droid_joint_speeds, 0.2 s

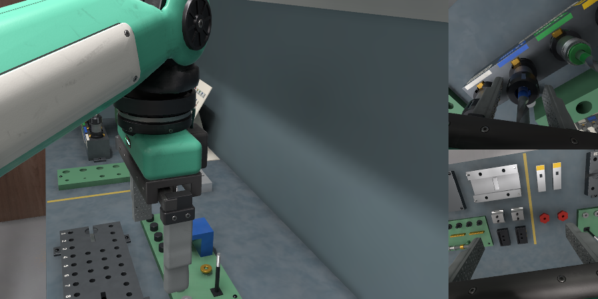R joints 127 76 -108 115 -75 103 -141, 461 -424 334, 0 0 -100, 0 100 0, 110. L joints 112 77 -123 77 -83 79 131, 538 669 146, 0 0 -100, 73 68 0, 53. Torso joints 692. Base. Camera 371 -747 568, 41 83 -38, 91 -42 6

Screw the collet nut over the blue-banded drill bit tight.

[0.00, 0.00, 0.00, 0.00, 0.00, 0.00, 0.00, 0.00, -0.08, 0.01, 0.10, 0.00, -0.03, 0.01, 1.98, 0.51, 0.001, 0.000, 0.000, 0.00]
